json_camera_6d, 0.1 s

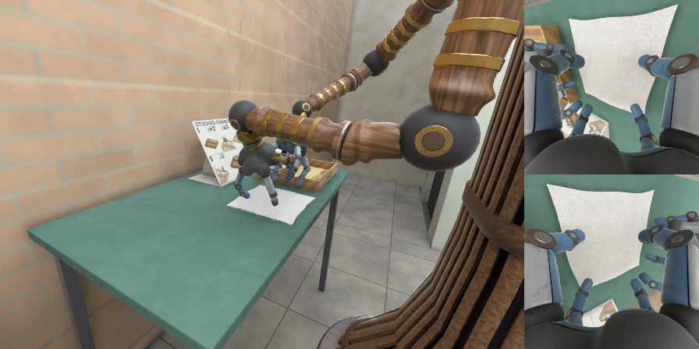R 81 3 937, -30 94 -19, -89 -34 -29, 129, tips 0 -74 179, 74 0 179, 0 75 179, -74 0 179. L 18 38 829, 22 67 71, 31 64 -71, 129, tips 0 75 179, 74 0 179, 0 -74 179, -74 0 179. Base. Camera 378, 4 -95 -31
{"right": {"position": [0.081, 0.003, 0.937], "rotation": [0.335, -0.080, -0.939, -0.895, -0.339, -0.290], "gripper": 0.129, "thumb": [0.000, -0.074, 0.179], "index": [0.074, 0.000, 0.179], "middle": [0.000, 0.075, 0.179], "ring": [-0.074, 0.000, 0.179]}, "left": {"position": [0.018, 0.038, 0.829], "rotation": [0.924, -0.376, 0.065, 0.309, 0.638, -0.705], "gripper": 0.129, "thumb": [0.000, 0.075, 0.179], "index": [0.074, 0.000, 0.179], "middle": [0.000, -0.074, 0.179], "ring": [-0.074, 0.000, 0.179]}, "base": [0.000, 0.000, 0.000]}

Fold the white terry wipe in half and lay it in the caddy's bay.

{"right": {"position": [0.080, 0.011, 0.939], "rotation": [0.342, -0.082, -0.936, -0.893, -0.337, -0.297], "gripper": 0.130, "thumb": [0.000, -0.074, 0.179], "index": [0.074, 0.000, 0.179], "middle": [0.000, 0.074, 0.179], "ring": [-0.075, 0.000, 0.179]}, "left": {"position": [0.018, 0.045, 0.831], "rotation": [0.924, -0.376, 0.066, 0.310, 0.638, -0.705], "gripper": 0.130, "thumb": [0.000, 0.075, 0.179], "index": [0.075, 0.000, 0.179], "middle": [0.000, -0.075, 0.179], "ring": [-0.075, 0.000, 0.179]}, "base": [0.000, 0.000, 0.000]}
